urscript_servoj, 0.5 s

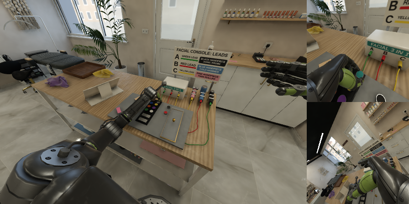R joints 49 29 -1 125 -104 72 -96, 430 -95 462, -2 99 -10, 99 4 10, 96, tips 15 -12 123, 21 106 124, 4 106 125, -13 107 122, -28 104 102. L joints 39 28 -22 79 11 -68 80, 670 320 65, 44 -32 -84, -59 -81 0, 12, tips 15 -28 124, 16 -65 125, 7 -45 62, -10 -42 56, -22 -42 51. Torso joints 442. Base. Camera 97 43 570, 66 38 -65, 50 -87 0
servoj([0.8508, 0.5026, -0.0194, 2.1854, -1.8067, 1.2485, -1.6807]) # right
rq_move(0) # right
set_thumb([0.015, -0.012, 0.123]) # right
set_index([0.021, 0.106, 0.124]) # right
set_middle([0.004, 0.106, 0.125]) # right
set_ring([-0.013, 0.107, 0.122]) # right
set_little([-0.028, 0.104, 0.102]) # right
servoj([0.6876, 0.4873, -0.3760, 1.3840, 0.1981, -1.1861, 1.3999]) # left
rq_move(223) # left
set_thumb([0.015, -0.028, 0.124]) # left
set_index([0.016, -0.065, 0.125]) # left
set_middle([0.007, -0.045, 0.062]) # left
set_ring([-0.010, -0.042, 0.056]) # left
set_little([-0.022, -0.042, 0.051]) # left
set_torso([0.442])
set_base([0.000, 0.000, 0.0000])

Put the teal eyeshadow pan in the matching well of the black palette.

servoj([0.6747, 0.4879, -0.3690, 1.3560, 0.1708, -1.1678, 1.4194]) # left
rq_move(255) # left
set_thumb([0.016, -0.039, 0.121]) # left
set_index([0.017, -0.054, 0.122]) # left
set_ring([-0.011, -0.043, 0.056]) # left
set_little([-0.022, -0.042, 0.050]) # left
set_base([0.000, 0.000, -0.0001])
